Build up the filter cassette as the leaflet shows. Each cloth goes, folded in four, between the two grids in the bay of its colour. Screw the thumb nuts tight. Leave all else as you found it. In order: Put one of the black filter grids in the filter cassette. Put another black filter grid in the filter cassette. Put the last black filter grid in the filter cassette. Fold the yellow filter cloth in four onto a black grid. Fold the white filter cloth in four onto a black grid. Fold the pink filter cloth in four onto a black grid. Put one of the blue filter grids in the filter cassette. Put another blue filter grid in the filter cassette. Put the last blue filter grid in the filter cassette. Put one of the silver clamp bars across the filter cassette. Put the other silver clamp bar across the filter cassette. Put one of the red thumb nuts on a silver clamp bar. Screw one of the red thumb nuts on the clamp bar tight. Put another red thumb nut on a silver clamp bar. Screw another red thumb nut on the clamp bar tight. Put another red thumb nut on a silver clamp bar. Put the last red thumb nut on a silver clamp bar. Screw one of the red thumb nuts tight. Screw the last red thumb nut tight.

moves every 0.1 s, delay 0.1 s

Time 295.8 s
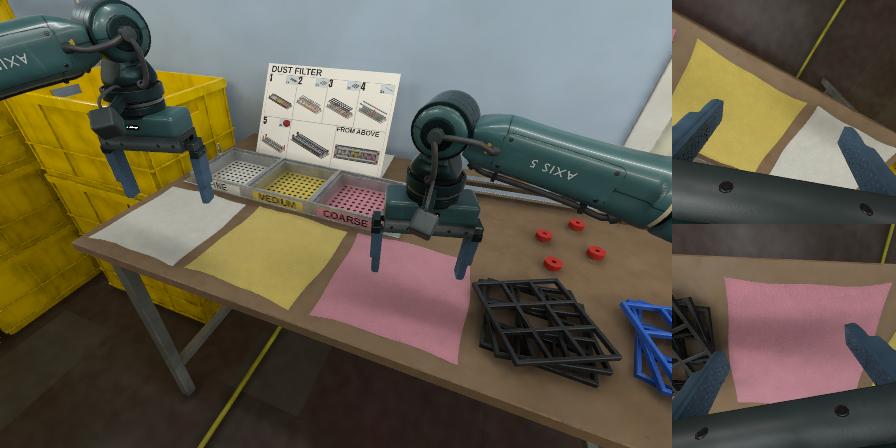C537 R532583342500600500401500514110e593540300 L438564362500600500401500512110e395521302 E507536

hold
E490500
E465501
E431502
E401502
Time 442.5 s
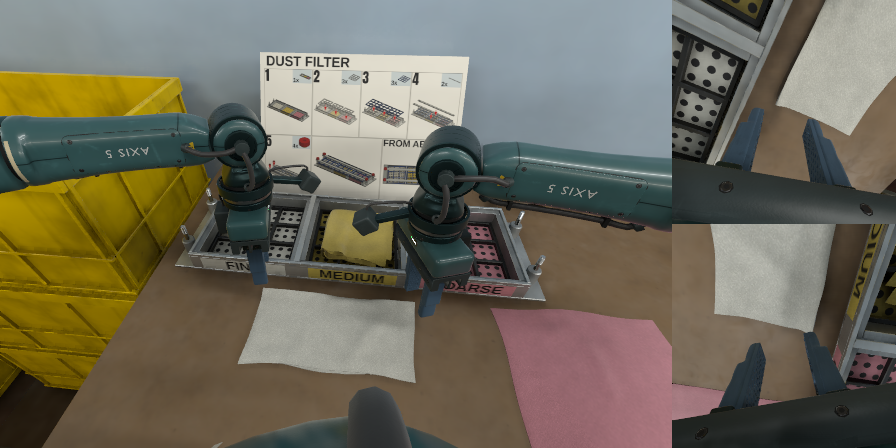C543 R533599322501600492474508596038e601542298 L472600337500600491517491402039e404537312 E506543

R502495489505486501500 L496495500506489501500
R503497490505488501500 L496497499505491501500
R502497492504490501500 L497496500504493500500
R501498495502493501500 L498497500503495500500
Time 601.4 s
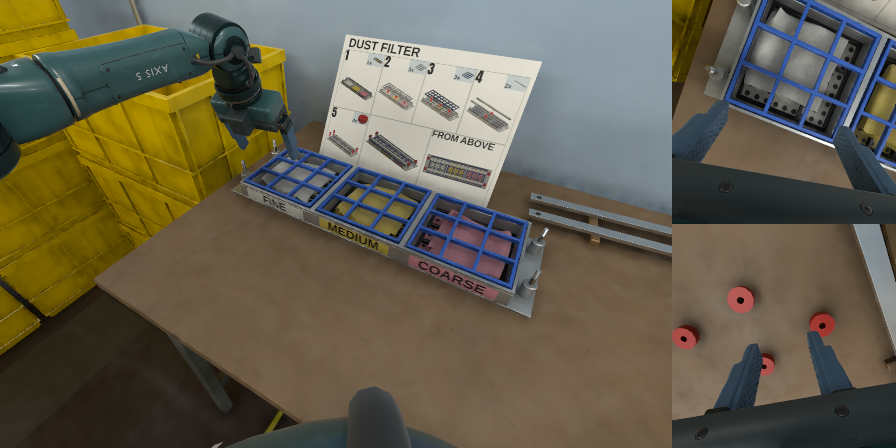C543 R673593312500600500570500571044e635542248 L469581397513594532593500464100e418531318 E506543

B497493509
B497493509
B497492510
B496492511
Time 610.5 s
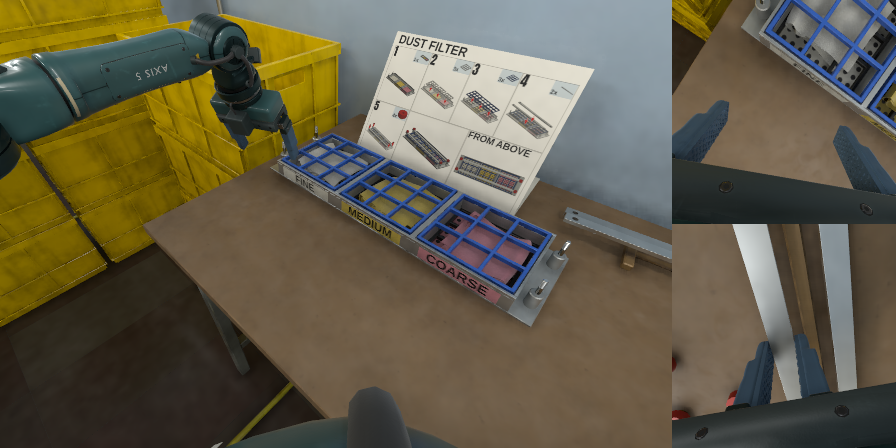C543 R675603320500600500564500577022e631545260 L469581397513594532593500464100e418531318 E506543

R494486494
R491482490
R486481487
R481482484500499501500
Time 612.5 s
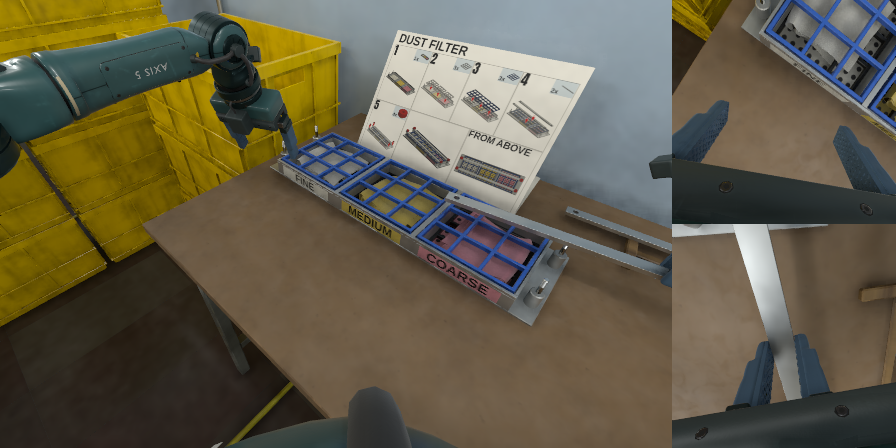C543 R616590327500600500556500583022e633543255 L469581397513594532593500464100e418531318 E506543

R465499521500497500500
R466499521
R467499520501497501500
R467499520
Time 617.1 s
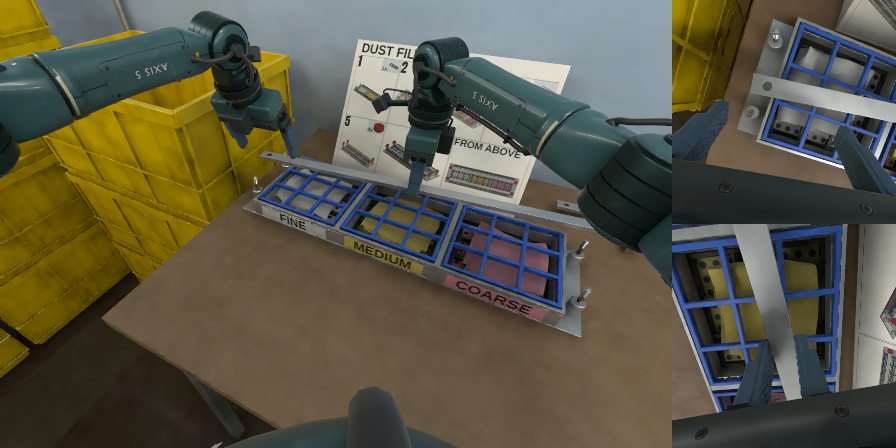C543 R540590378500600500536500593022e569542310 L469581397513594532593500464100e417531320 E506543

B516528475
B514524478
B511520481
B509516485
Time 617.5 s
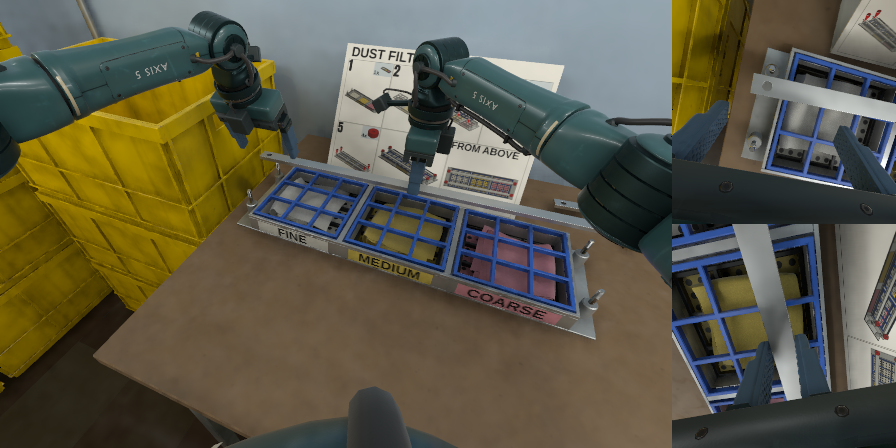C543 R540590378500600500536500593022e569542310 L469581397513594532593500464100e418531319 E506543

B506512490
B504507494
hold
hold
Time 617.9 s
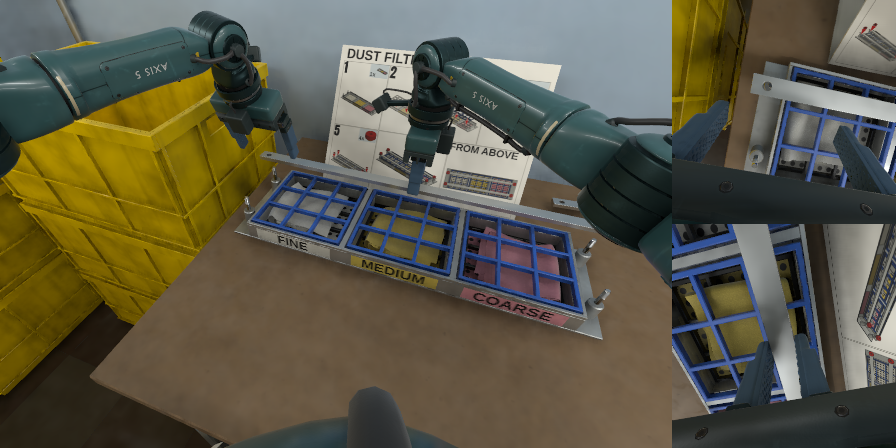C543 R540590378500600500536500593022e570542310 L469581397513594532593500464100e418531318 E506543

hold
hold
hold
R500500500
R501502499
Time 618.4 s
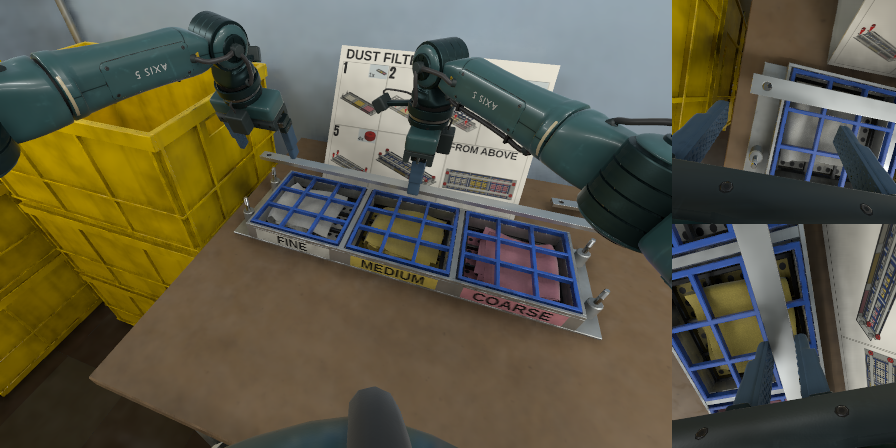C543 R540590378500600500536500593022e570542310 L469581397513594532593500464100e418531318 E506543

R501505499500501500500
R502506499
R501506499
R501506500
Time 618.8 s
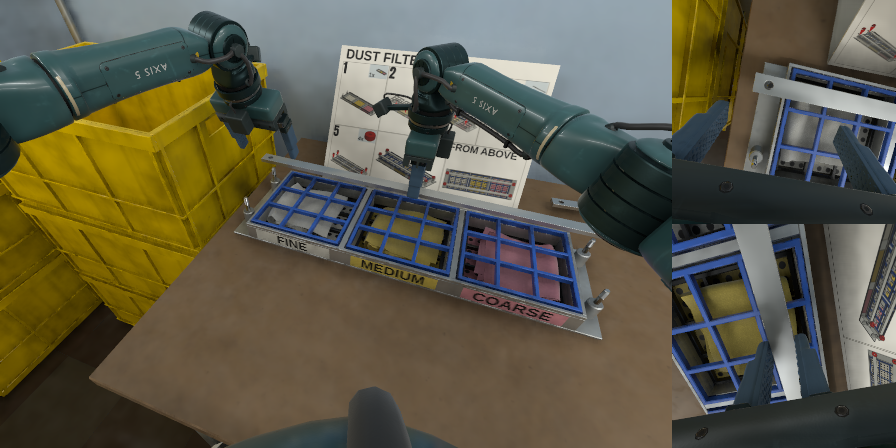C543 R541593378500600500537500593022e571543310 L469581397513594532593500464100e418531318 E506543

R500505500
R500503500
hold
R500500500
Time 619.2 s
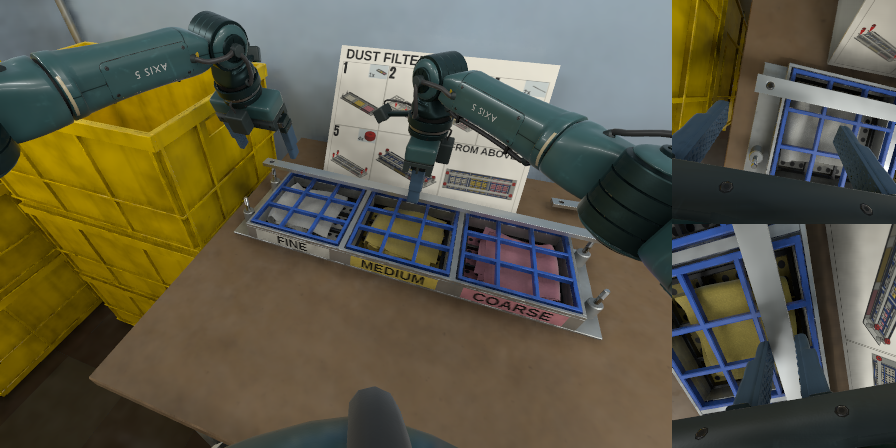C543 R541595378500600500537500593022e571544310 L469581397513594532593500464100e418531318 E506543

hold
hold
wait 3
R500500500
R500501499
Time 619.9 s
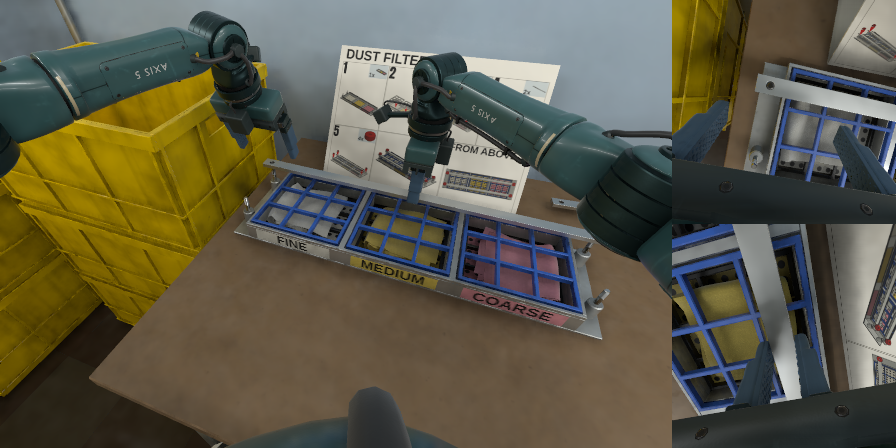C543 R541595378500600500537500593022e571544310 L469581397513594532593500464100e418531318 E506543

R500502499
R500502500
R500502500
R500502500
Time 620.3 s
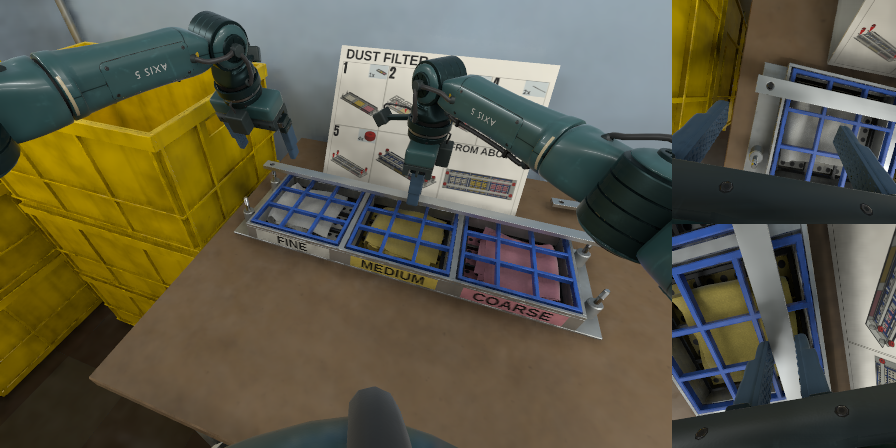C543 R541596378500600500537500593022e571545310 L469581397513594532593500464100e418531318 E506543

R500502500
R500502500
hold
hold
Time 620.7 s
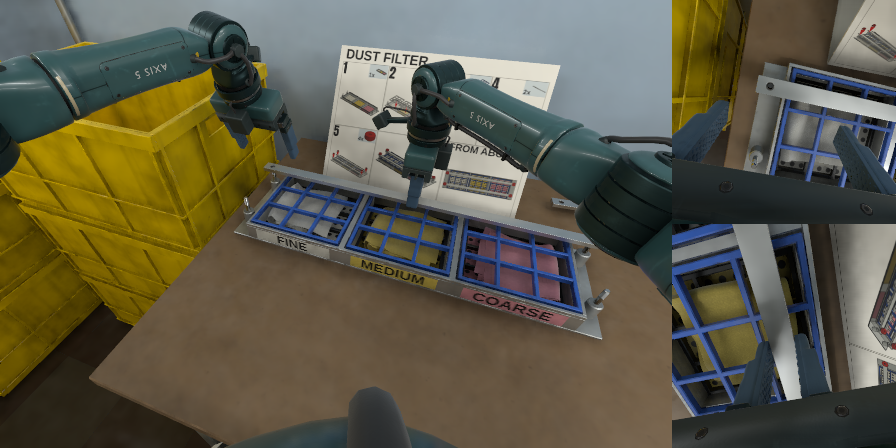C543 R541598378500600500537500593022e571545309 L469581397513594532593500464100e418531318 E506543

R500499500
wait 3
R500500500
hold
R500501500
R500502500
R500503500
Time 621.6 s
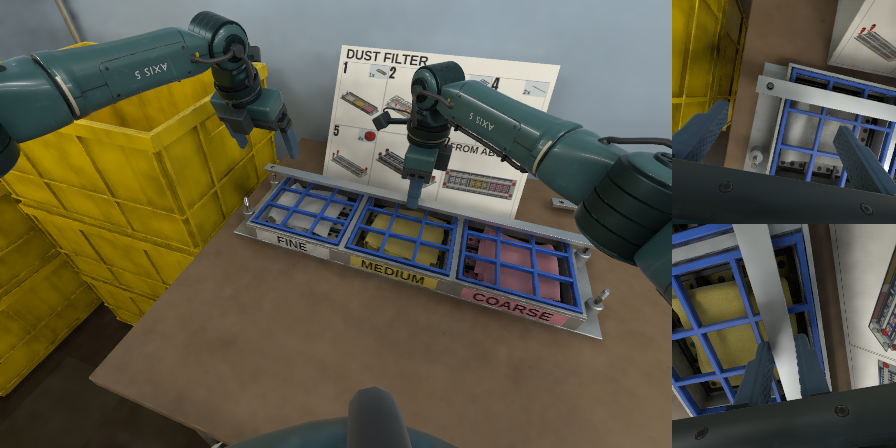C543 R541598378500600500537500593022e571546309 L469581397513594532593500464100e418531318 E506543

R500503500
R500503499
R500503499
R500503500
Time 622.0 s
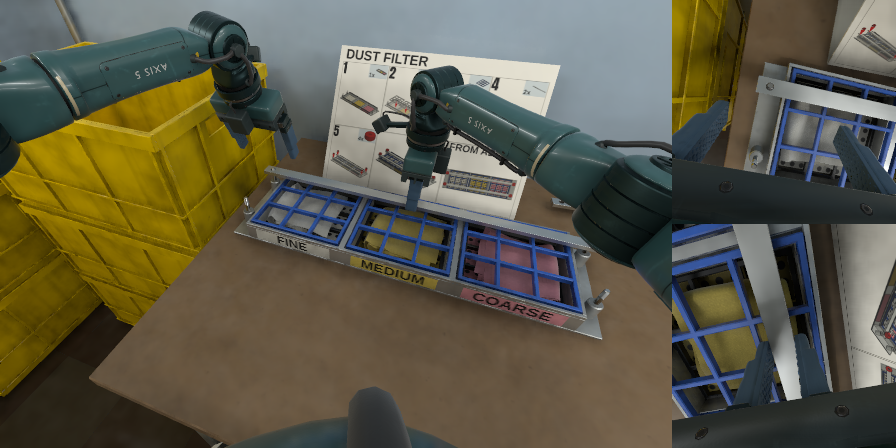C543 R541600378500600500537500593022e571546309 L469581397513594532593500464100e418531318 E506543

R500503500
R500503500
R500503500
R499503500
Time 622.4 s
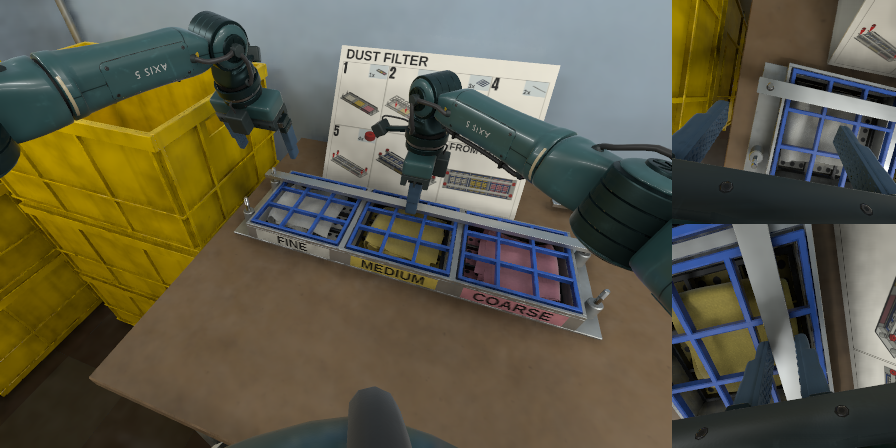C543 R541601378500600500537500593022e570547309 L469581397513594532593500464100e418531318 E506543

R500499500500500500500
hold
hold
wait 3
R500499500500500500506
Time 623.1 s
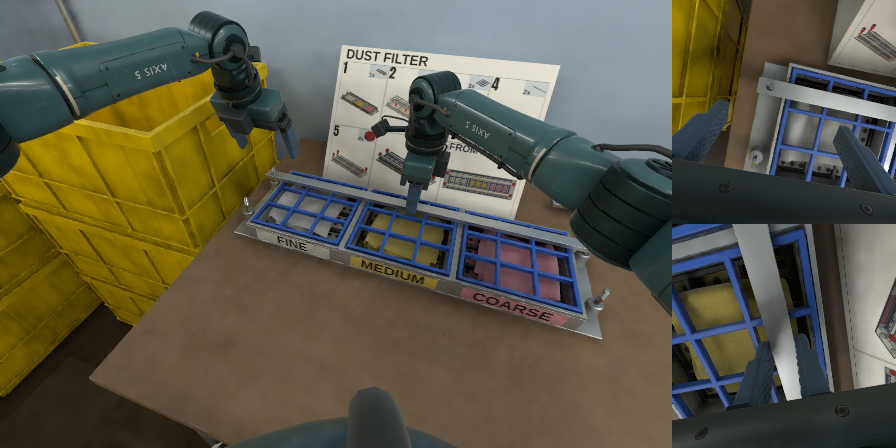C543 R541601378500600500537500593022e570547309 L469581397513594532593500464100e418531318 E506543

hold
R500500500500500501510
R500500500500500501506
hold
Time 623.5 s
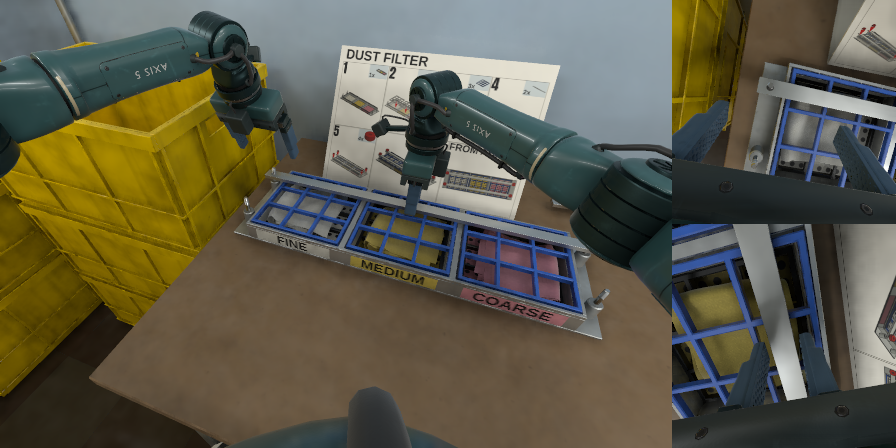C543 R541601378500600500537500593028e571547309 L469581397513594532593500464100e418531318 E506543

hold
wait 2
R500497500
R500493500
R500491500
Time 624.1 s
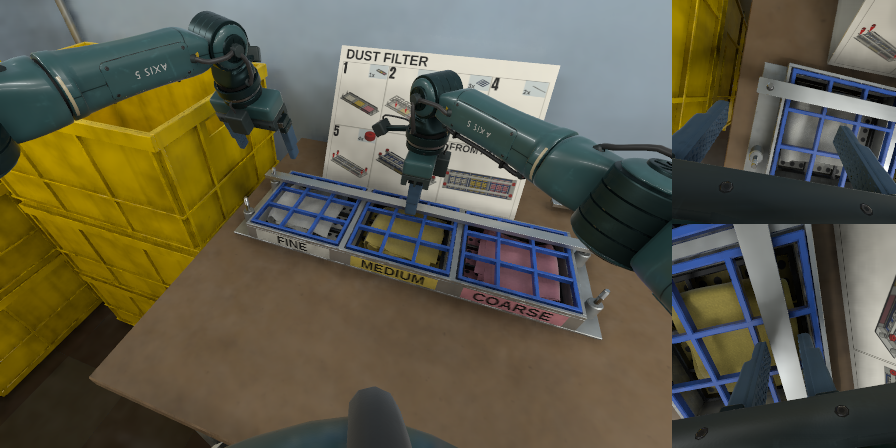C543 R541600378500600500537500593028e571547309 L469581397513594532593500464100e418531318 E506543

R500492500
hold
R500498500
hold
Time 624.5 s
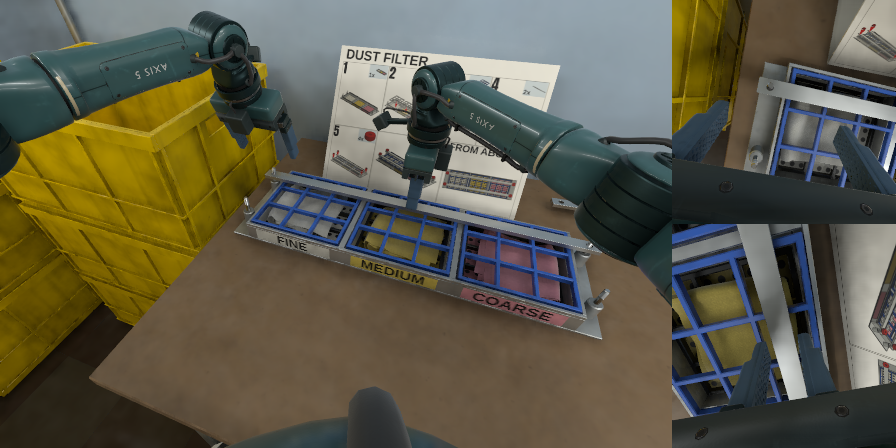C543 R541598378500600500537501593028e571546310 L469581397513594532593500464100e418531318 E506543

hold
R501496499
R503491497500500499506 L500500499
R507483494 L499500498
R511478490500501500508 L499500497
R517480486500502501500 L498500497
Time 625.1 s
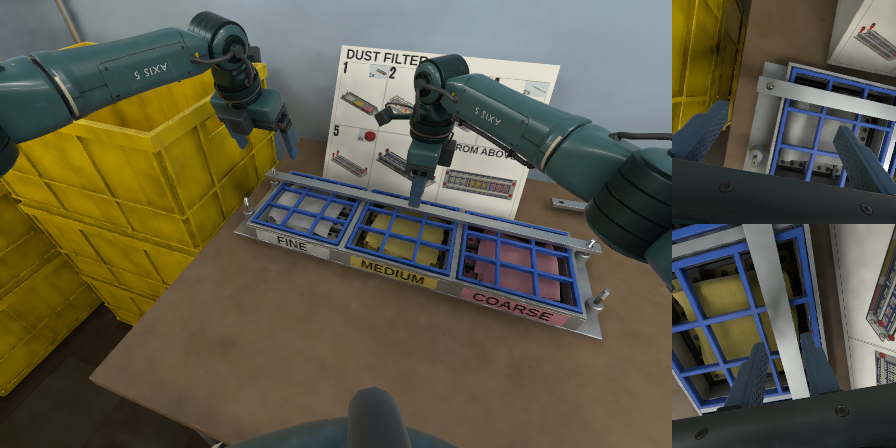C543 R543593376501600500537500593036e576543309 L469581396513594532593500464100e417531318 E506543

R522488483500503500500 L499500496
R527495481500505500500 L498500495
R530498478500507500500 L498500495
R533499477500507500500 L498500495
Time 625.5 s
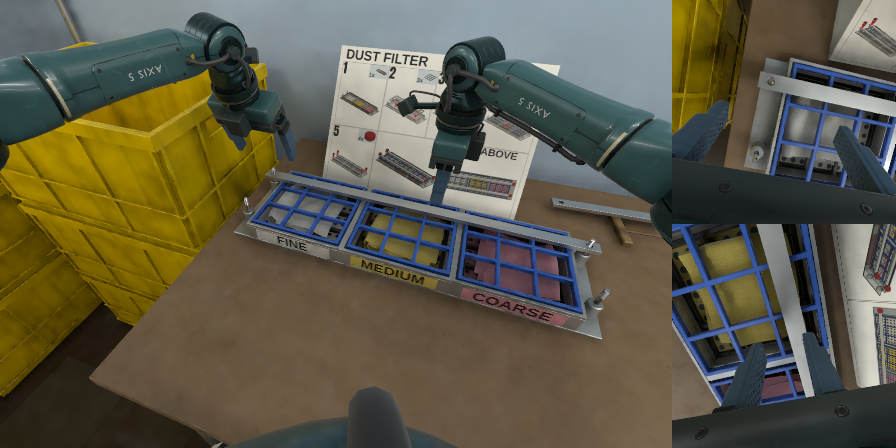C543 R552588369500600501542499591036e592543303 L468581394513594532593500464100e415531317 E506543

R535500477499507500500 L499499495
R538500477499507501500 L499500495
R540500476499507501503 L498500496
R541500475500507500500 L498500496
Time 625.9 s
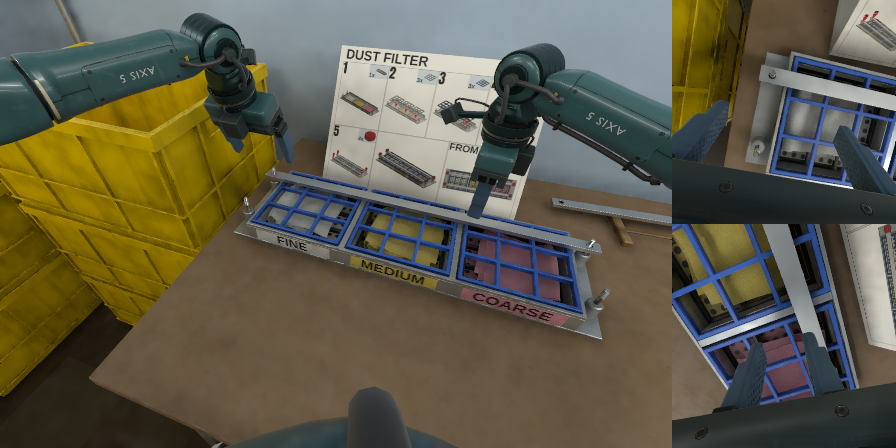C543 R567588359499600501551500586036e607545293 L467581392513594532593500464100e413531316 E506543

R541500474500508500500 L498500495
R543499474499508500500 L498500495
R544500474499507500500 L498500495
R544501473499507500500 L498500496
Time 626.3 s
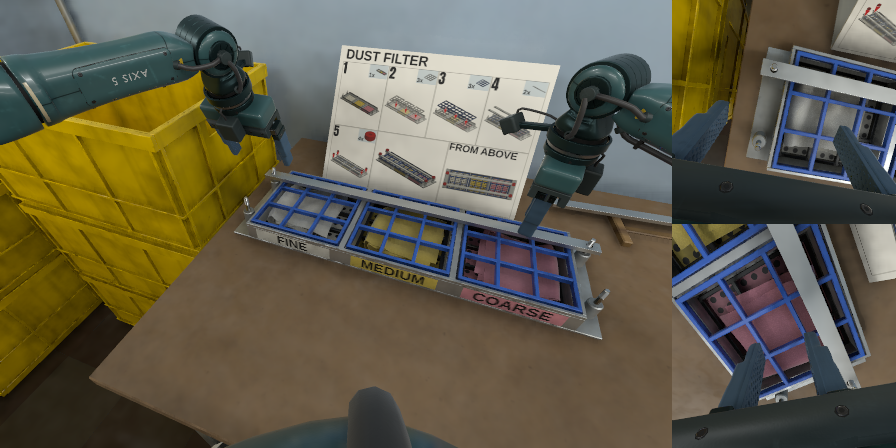C543 R585588348499600500561500579039e620545280 L467581390513594532593500464100e411531315 E506543

R543500472500507500500 L498500495
R543499473500507500500 L498499495
R542500473499507500500 L498499495
R542501472499507500500 L498500496
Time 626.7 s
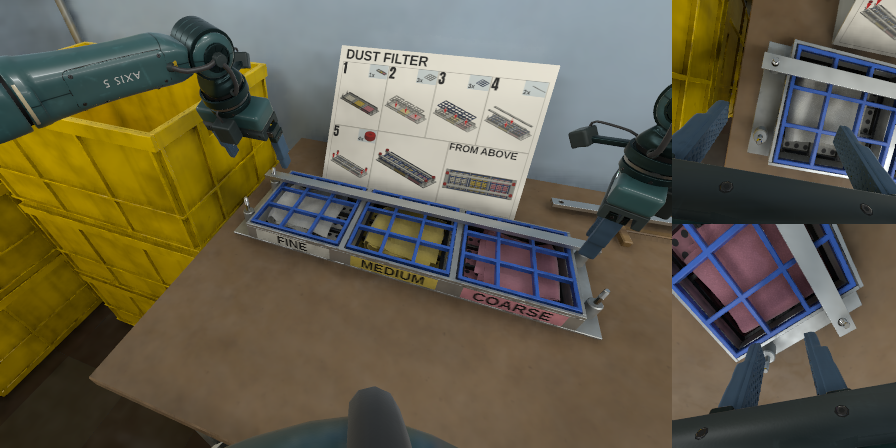C543 R601588337499600501568500574039e628544268 L466581389513594532593500464100e409531314 E506543

R540500472500507499500 L498500496
R539500472500507499500 L498500495
R537500472500507500500 L499500495
R536500471500507500500 L498500496
